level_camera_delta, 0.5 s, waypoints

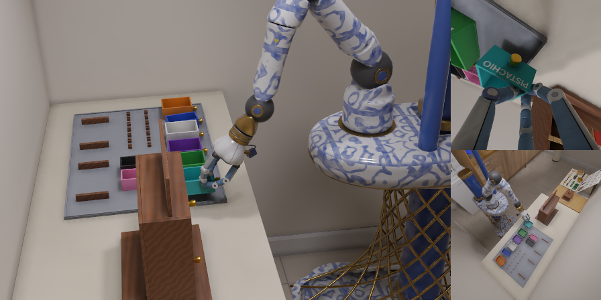R -76 990 1539, -56 82 -8, 14 0 -99, 0, tips 0 -11 146, 5 4 145, -5 3 146. Base. Camera 1871, -1 50 86, 100 3 0

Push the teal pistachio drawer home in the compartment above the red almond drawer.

R572451321500500501520t500521488i475485480m524486479 B500500500
